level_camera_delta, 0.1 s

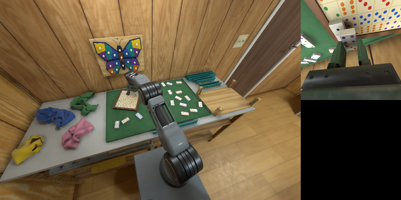R -140 613 683, 4 95 31, -99 0 13, 27. Base. Camera 689, 0 75 67, 100 0 0

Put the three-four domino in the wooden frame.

R490505498500498500490 B500500500
